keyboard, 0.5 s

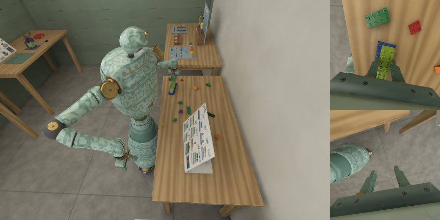R -262 909 380, 0 100 -1, -9 -1 -100, 50. L 61 1014 1329, 1 100 0, 98 -1 -21, 31. Base. Camera 1087, -2 74 67, 100 3 0

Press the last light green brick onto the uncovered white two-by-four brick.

L> f13 x31
